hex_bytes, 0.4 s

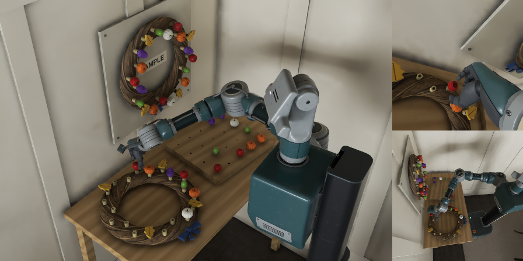R -219 1220 1336, -2 100 1, -51 -2 86, 28, tips 15 17 124, 15 76 125, 7 44 71, -10 41 62, -21 38 56. Base. Camera 1317, 0 62 78, 100 0 0

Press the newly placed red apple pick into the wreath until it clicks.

7FB716811800800800B3F8008008008008008008007FF81180180081E7FE7FF814800800800
